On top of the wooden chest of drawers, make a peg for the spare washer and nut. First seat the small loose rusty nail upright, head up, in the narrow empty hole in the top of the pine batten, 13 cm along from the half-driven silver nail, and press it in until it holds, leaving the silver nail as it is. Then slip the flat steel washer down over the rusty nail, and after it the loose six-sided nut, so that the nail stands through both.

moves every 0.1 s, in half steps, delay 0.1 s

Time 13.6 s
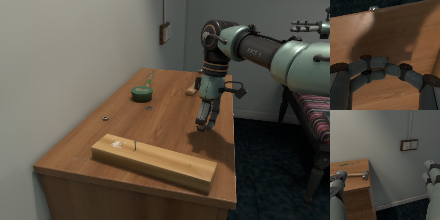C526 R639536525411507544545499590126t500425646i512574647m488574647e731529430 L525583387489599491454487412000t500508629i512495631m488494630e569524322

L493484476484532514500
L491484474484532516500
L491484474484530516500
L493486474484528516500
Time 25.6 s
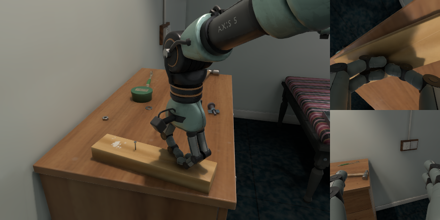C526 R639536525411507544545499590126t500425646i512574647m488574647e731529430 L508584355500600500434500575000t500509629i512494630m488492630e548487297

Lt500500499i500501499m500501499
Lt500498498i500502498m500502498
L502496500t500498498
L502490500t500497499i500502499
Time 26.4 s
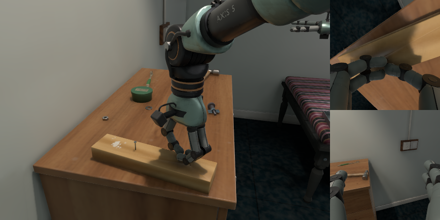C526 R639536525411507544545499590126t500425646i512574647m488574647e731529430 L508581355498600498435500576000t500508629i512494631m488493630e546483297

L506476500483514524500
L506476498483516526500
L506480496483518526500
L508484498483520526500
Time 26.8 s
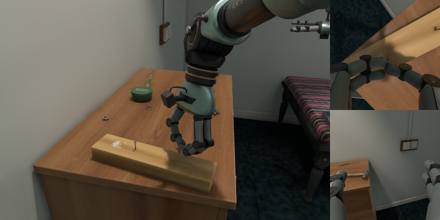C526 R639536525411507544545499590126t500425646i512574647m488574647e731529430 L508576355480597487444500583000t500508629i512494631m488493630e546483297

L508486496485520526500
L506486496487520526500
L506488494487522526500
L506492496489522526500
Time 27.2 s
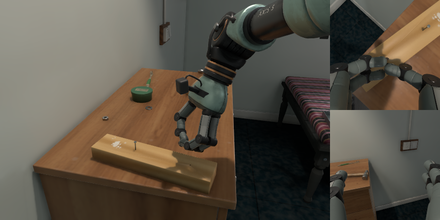C526 R639536525411507544545499590126t500425646i512574647m488574647e731529430 L509573354459589481458500591000t500508629i512494631m488493630e551489295

L506494496491522526500
L508494494491524526500
L508496494493524526500
L506498494495524528500
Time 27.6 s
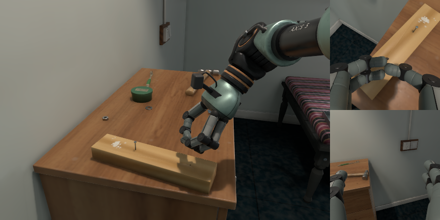C526 R639536525411507544545499590126t500425646i512574647m488574647e731529430 L509572354440578484474500597000t500508629i512494631m488493630e559496291

L506498492495524528500
L506498492495524528500
L504498494497522528500
L504500494499522528500
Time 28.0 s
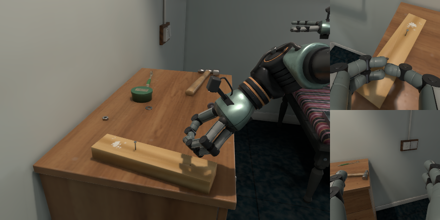C526 R639536525411507544545499590126t500425646i512574647m488574647e731529430 L510572353425566492490500599000t500508629i512494631m488493630e570501286

L506502494501524528500
L506502494503522526500
L504502492503520526500
L504504492503518526500i500503498
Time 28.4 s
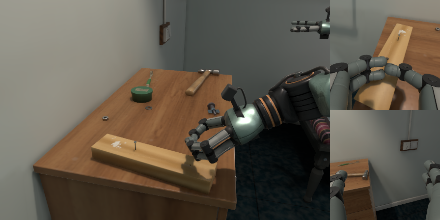C526 R639536525411507544545499590126t500425646i512574647m488574647e731529430 L510572352412547507508500600000t500508629i512494631m488493630e581504283

L504504494503518526500
L502502496505516524500
L502504496505516524500
L502504496505514522500
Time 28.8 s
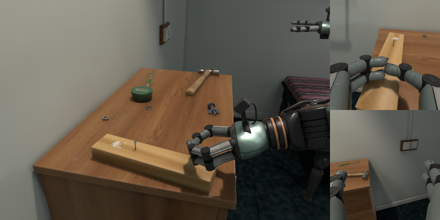C526 R639536525411507544545499590126t500425646i512574647m488574647e731529430 L511573352407530520521500598000t500508629i512494631m488493630e590507282

L502504496505512522500
L502502498505510520500
L502502498506508516500
L502502498506506514500
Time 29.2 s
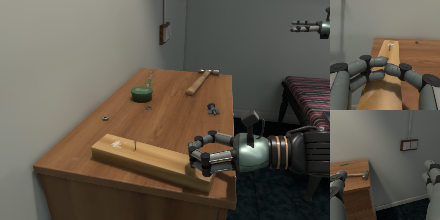C526 R639536525411507544545499590126t500425646i512574647m488574647e731529430 L511573351405516528528500596000t500508629i512494631m488493630e595510284

L502502498504504510500
L500500498502502506500
L500498500502502504500
hold
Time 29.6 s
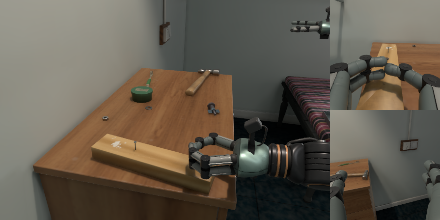C526 R639536525411507544545499590126t500425646i512574647m488574647e731529430 L511574351405508531531500595000t500508629i512494631m488493630e597513286

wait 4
L500498498
hold
L500500498
hold
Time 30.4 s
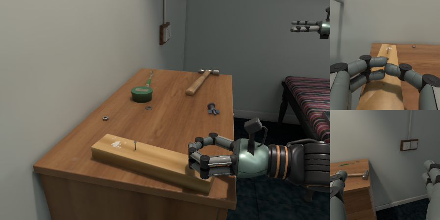C526 R639536525411507544545499590126t500425646i512574647m488574647e731529430 L511574351405507532532500595000t500508629i512494631m488493630e597513286

hold
hold
L502502500
L502508500
L502510498
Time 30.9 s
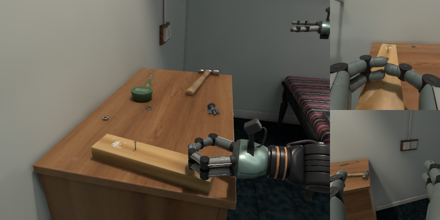C526 R639536525411507544545499590126t500425646i512574647m488574647e731529430 L511575352405507532532500595000t500508629i512494631m488493630e597513287

L502508498
L502506500
L502504500
L502504498
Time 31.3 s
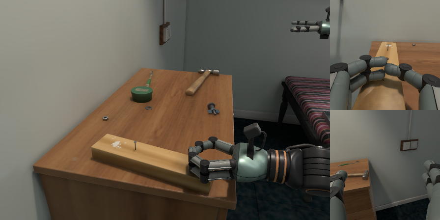C526 R639536525411507544545499590126t500425646i512574647m488574647e731529430 L511577352405507532532500595000t500508629i512494631m488493630e598515288

hold
L500502498t500498499i500504497
L500504498
L500504498
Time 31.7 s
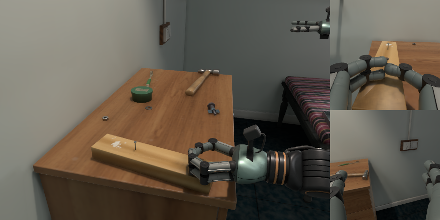C526 R639536525411507544545499590126t500425646i512574647m488574647e731529430 L511578351405507532532500595000t500508629i512494631m488493630e598515289

L502504498
hold
hold
L500500500
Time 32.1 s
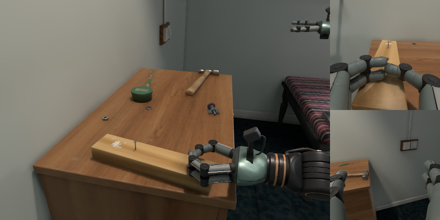C526 R639536525411507544545499590126t500425646i512574647m488574647e731529430 L511578351405507532532500595000t500508629i512495630m488493630e599516289

hold
L500500498
L500500498
hold
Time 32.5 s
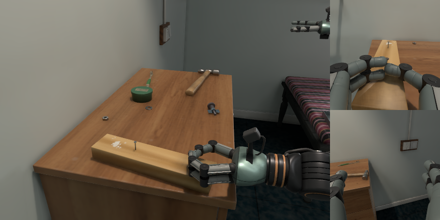C526 R639536525411507544545499590126t500425646i512574647m488574647e731529430 L511579351405507532532500595000t500508629i512495630m488493630e599516289

hold
Lt500499499i500503498m500502499
L500498496t500499500i500501500m500501500
L498498492t500501500i500499500m500499500
L498498490t500503500i500497500m500497500
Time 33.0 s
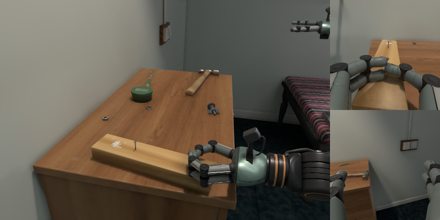C526 R639536525411507544545499590126t500425646i512574647m488574647e731529430 L511579351405507532532500595000t500508629i512495630m488493630e598516289

L500498494t500504500i500496500m500495500
L502496500t500505500i500495500m500494500
L502488504t500503500
L502480504i500496500
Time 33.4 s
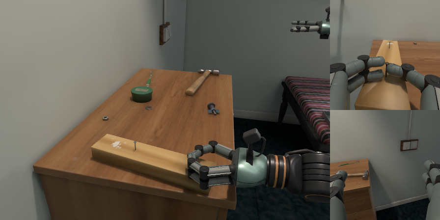C526 R639536525411507544545499590126t500425646i512574647m488574647e731529430 L511579350405507532532500595003t500511629i512492631m488491630e598515289

L502476500
L500474498t500501500
L494482492
L490490484
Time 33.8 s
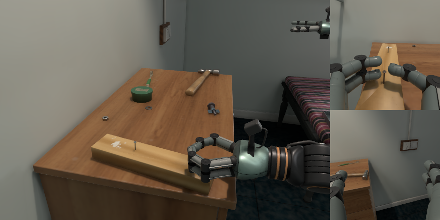C526 R639536525411507544545499590126t500425646i512574647m488574647e731529430 L511574351405507532532500595009t500513629i512487631m488487630e597513286

L490496484
L492498486
L496498492
L500498496
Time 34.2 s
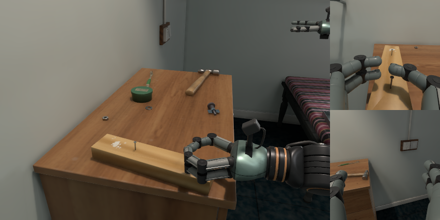C526 R639536525411507544545499590126t500425646i512574647m488574647e731529430 L509573348406507532532500595010t500514629i512487631m488487630e594510284

hold
hold
hold
L502504498
L502508496
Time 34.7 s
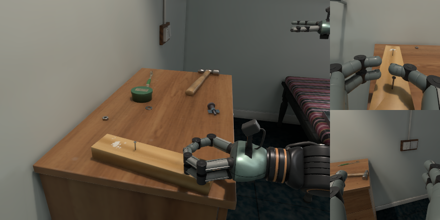C526 R639536525411507544545499590126t500425646i512574647m488574647e731529430 L509573348405507532532500595010t500514629i512487631m488487630e594510284

L500508496
L500508498
L502508500
L502508498
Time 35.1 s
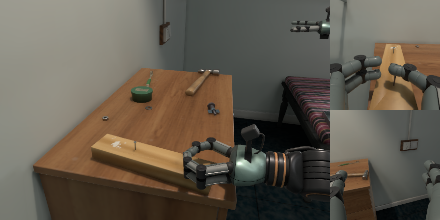C526 R639536525411507544545499590126t500425646i512574647m488574647e731529430 L508575347405507532532500595010t500514629i512487631m488487630e595511285

L502510498
L500512496t500500501
L500516496
L498520496
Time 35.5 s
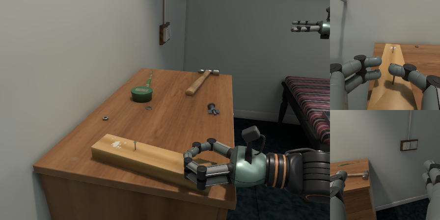C526 R640536525411507544545500590126t500425646i512574647m488574647e731529430 L509575348405506532532499595009t500514629i512487631m488487630e595513286

L498522496t500501501
L496502496498500498500
hold
Lt500502501
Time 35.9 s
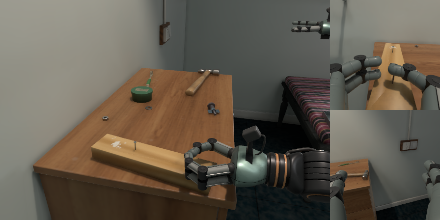C526 R640537525411507544545500590126t500425646i512574647m488574647e731529430 L509575348406507532532499595009t500514629i512487631m488487630e595512286

L500502498
hold
hold
hold
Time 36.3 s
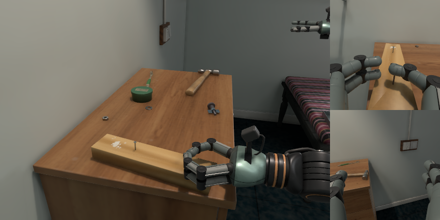C526 R640536525411507544545499590126t500425646i512574647m488574647e731529430 L509575348406507532532499595010t500514630i512487631m488487630e595512286

L498482496498500500500
L498462500
L491452524498510502500
L485454548496520502500t500499500
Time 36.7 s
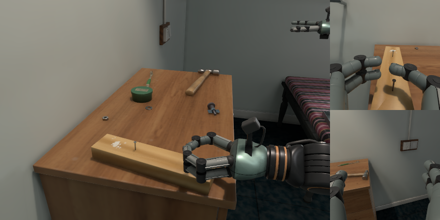C526 R639536525411507544545499590126t500425646i512574647m488574647e731529430 L508570348406507533533500594011t500515630i512487631m488487630e593509283

L478472569492528500500
L473492585490532498500
L467506593486534496500
L467516593484534494500
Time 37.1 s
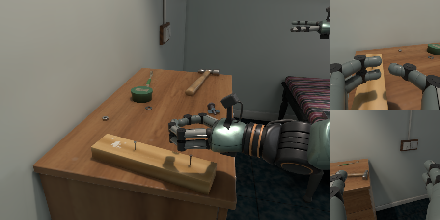C526 R639536525411507544545499590126t500425646i512574647m488574647e731529430 L504566362413510549550504587010t500514630i512487631m488487630e583506283

L467524593482532491500
L467528591482530489500
L469530591484526488500
L471530593486522486500
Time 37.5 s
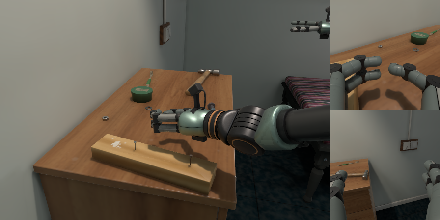C526 R639536525411507544545499590126t500425646i512574647m488574647e731529430 L496571384428522566569511571010t500514630i512487631m488487630e576511293

L477524587486518484500
L484518574488514484500
L488514572488512484500
L490510562486512486500
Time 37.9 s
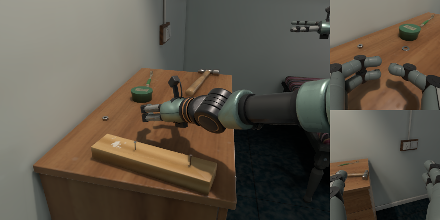C526 R639536525411507544545499590126t500425646i512574647m488574647e731529430 L490577403441536573580508560010t500514630i512487631m488487630e571519307

L490506556482510485500
L490508554480510485500
L488508558477510481500
L490508556475510479500
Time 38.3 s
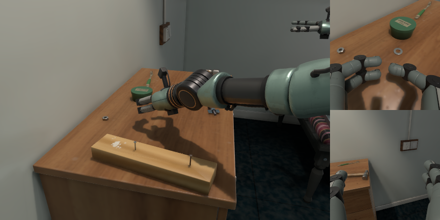C526 R639536525411507545545499590126t500425646i512574647m488574647e731529430 L488581418454553571586506551010t500514630i512487631m488487630e567522320

L495510548473508481500
L499512540474506483500
L503510532478502485500
L505510528482500487500
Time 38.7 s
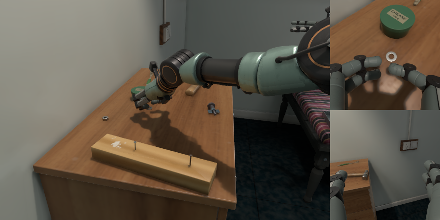C526 R639536525411507544545499590126t500425646i512574647m488574647e731529430 L486584427465569563589503546010t500514630i512487631m488487630e562523336

L505512524490500492500
L505510518494500494500
L504504508
hold
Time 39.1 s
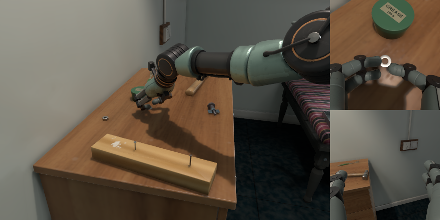C526 R639536525411507544545499590126t500425646i512574647m488574647e731529430 L487587433471577556589500546010t500514630i512487631m488487630e561522346

hold
L502494504
L502494514502500502500
L501498522
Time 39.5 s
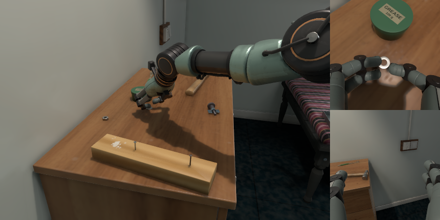C526 R639536525411507544545499590126t500425646i512574647m488574647e731529430 L487586434471577556589500546010t500514630i512487631m488487630e561522347

L499502522502500500500
L501502520
L502502514
L502500504
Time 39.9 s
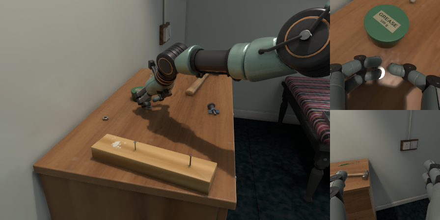C526 R639537525411507544545499590126t500425646i512574647m488574647e731529430 L487587439470576557589500546010t500514630i512487631m488487630e561522352

hold
hold
hold
hold
L500502500
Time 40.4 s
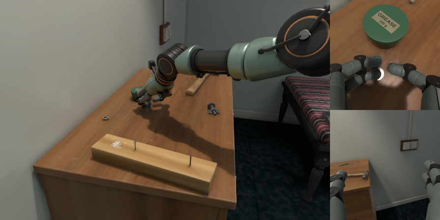C526 R639536525411507544545499590126t500425646i512574647m488574647e731529430 L487587440470576557589500546010t500514630i512487631m488487630e561521353

L500506500
L502506500
L502504498
L502504498
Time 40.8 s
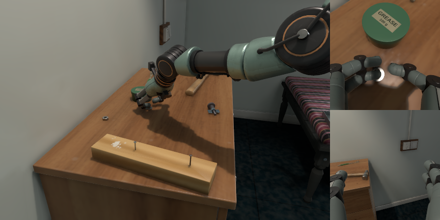C526 R639536525411507544545499590126t500425646i512574647m488574647e731529430 L487589440470576557589500546010t500514630i512487631m488487630e561521354

L502506498
L502506498
L502496498m500500501
hold
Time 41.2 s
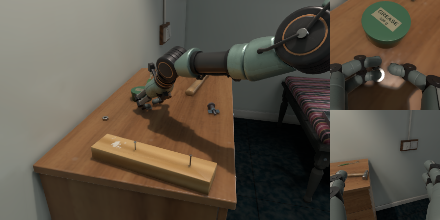C526 R639536525411507544545499590126t500425646i512574647m488574647e731529430 L487589440470576557589500546009t500514630i512487631m488487629e561521355

L500498498
hold
hold
hold
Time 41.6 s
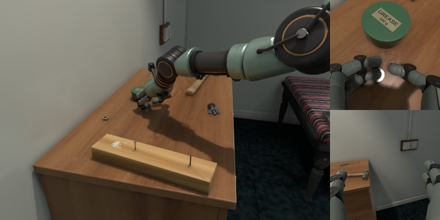C526 R639536525411507544545499590126t500425646i512574647m488574647e731529430 L487589440470576557589500546009t500514630i512487631m488488630e561521355

Lm500499501
L506498494498500500500
L514500486494500498500
L525502477490500496500m500499500
L537500469488500494500
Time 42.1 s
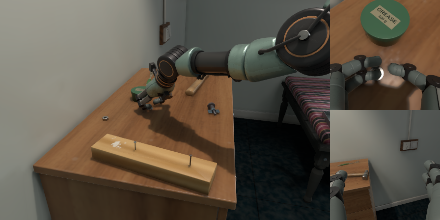C526 R639536525411507544545499590126t500425646i512574647m488574647e731529430 L488589439471578556589501546010t500514630i512487631m488487631e561522354

L541500465486500492500
L537498467486500492500
L529496475490500494500
L521498483492500496500
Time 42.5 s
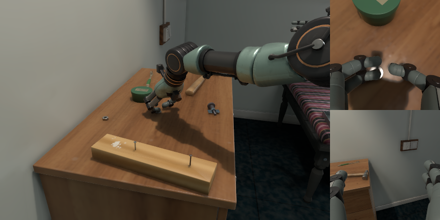C526 R639536525411507544544499590126t500425646i512574647m488574647e731529430 L496590432475584548589500546010t500514630i512487631m488487631e564524347

L512498488
L506498494m500501500
hold
hold
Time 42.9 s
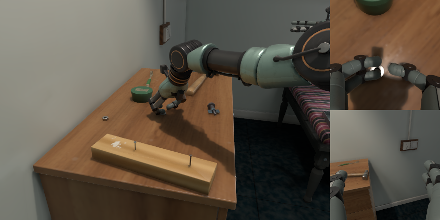C526 R639536525411507544545499590126t500425646i512574647m488574647e731529430 L499590430477586545589500546010t500514630i512487631m488487631e565525345

L502498498
hold
hold
L500482498498500500500t500501499i500499500m500498500
L498468500494502498500t500508499i500492500m500492500
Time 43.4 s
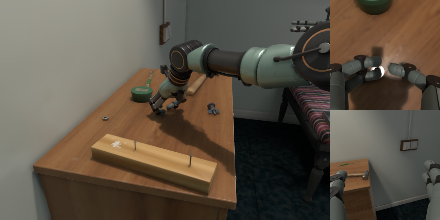C526 R639536525411507544545499590126t500425646i512574647m488574647e731529430 L499590429477586545589500546009t500514630i512487631m488487631e565525345

L494474502488504494500
L490486502482504491500
L490496502476504489500t500503500m500497500
L490498500472506487500
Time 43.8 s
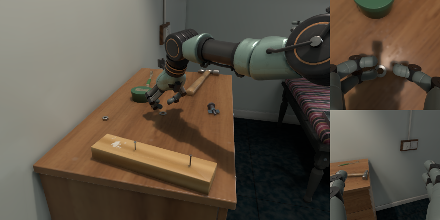C526 R639536525411507544545499590126t500425646i512574647m488574647e731529430 L498585429480590539590500544022t500520629i512481631m488481631e562523349

L492500496472506487500
L496502494474504487500
L500502492478504489500
L502502490482504493500
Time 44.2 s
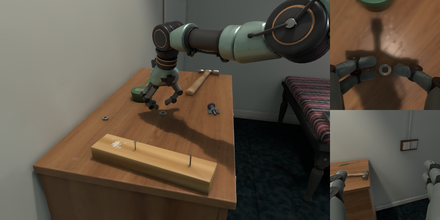C526 R639536525411507544545499590126t500425646i512574647m488574647e731529430 L496586429490597521591500540026t500522629i512479631m488479631e558517362

L504506490488502496500
L506510492492502498500
L504506494
hold
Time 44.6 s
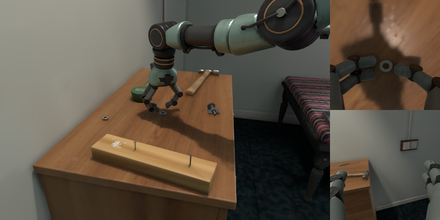C526 R639536525411507544545499590126t500425646i512574647m488574647e731529430 L497588427496599509592500538026t500522629i512479631m488479631e556513368

hold
L502500496
L504504496502498500500
L506508496
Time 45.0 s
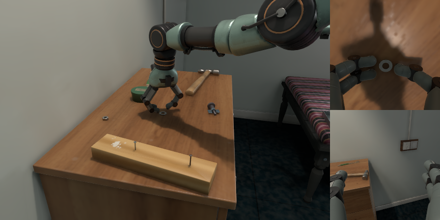C526 R639536525411507544545499590126t500425646i512574647m488574647e731529430 L497589427496599509592500538026t500522629i512479631m488479631e557514368

L504508494
L504508494
L504506494
L504504496
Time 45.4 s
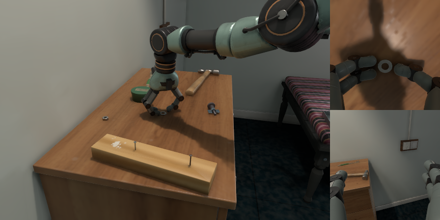C526 R639536525411507544545499590126t500425646i512574647m488574647e731529430 L498591426496599510592500539026t500522629i512479631m488479631e557514368

L502504496
L502504494
L502498498
Lm500499501
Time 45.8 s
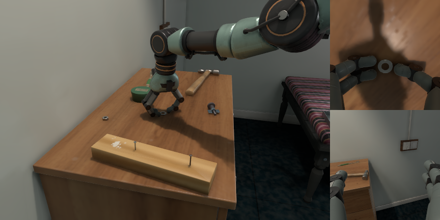C526 R639536525411507544545499590126t500425646i512574647m488574647e731529430 L498592426496599510592500539025t500522629i512479631m488480630e557515367

hold
Lm500499501
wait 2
L502500498t500497500i500503500m500501501
L502504498500500502500t500495501i500505500m500504501
Li500505500m500504501
Lt500496500i500505500m500504501
